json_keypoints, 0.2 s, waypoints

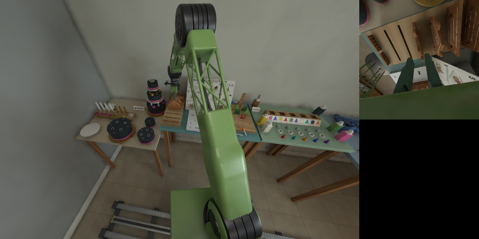R 897 169 1008, 0 0 -100, 97 -24 0, 26. Base. Camera 21 190 1632, 70 -5 -71, -7 -100 0
{"arm": {"points": [897.3, 168.9, 1127.6, 875.0, 174.5, 1007.6, 919.6, 163.3, 1007.6]}, "base": [0.0, 0.0, 0.000]}

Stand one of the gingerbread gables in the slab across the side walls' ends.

{"arm": {"points": [902.4, 178.4, 1123.5, 879.8, 183.3, 1003.5, 924.6, 173.0, 1003.4]}}
